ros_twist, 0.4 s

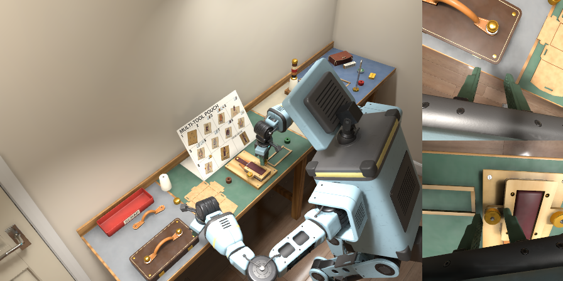R 501 -76 863, 0 -1 -100, -7 100 -1, 36. L 531 453 931, 35 1 -94, 0 -100 0, 41. Base. Camera -91 1047 2213, 46 -57 -68, -83 -55 -11

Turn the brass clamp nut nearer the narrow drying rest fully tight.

right_twist: {linear: {x: 0.000, y: 0.000, z: 0.000}, angular: {x: -0.02, y: -0.01, z: -1.51}}
right_gripper: {position: 0.000}
left_twist: {linear: {x: 0.000, y: 0.000, z: 0.000}, angular: {x: 0.00, y: 0.00, z: 0.00}}
left_gripper: {position: 0.041}
cmd_vel: {linear: {x: 0.000, y: 0.000}, angular: {z: 0.000}}
